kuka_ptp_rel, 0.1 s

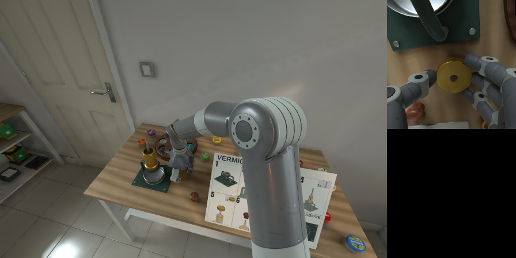R joints -17 29 22 105 -30 58 47, 495 302 43, 0 -1 -100, 96 -29 0, 52, tips 0 -35 175, 30 28 176, 0 41 179, -30 28 177. Torso joints 622. Base. Camera 26 170 723, 77 12 -62, 15 -99 0

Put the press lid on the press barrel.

PTP_REL {A1 0.40, A2 -1.93, A3 0.60, A4 -1.17, A5 -0.10, A6 3.51, A7 -3.01}
GRIP(37.8)
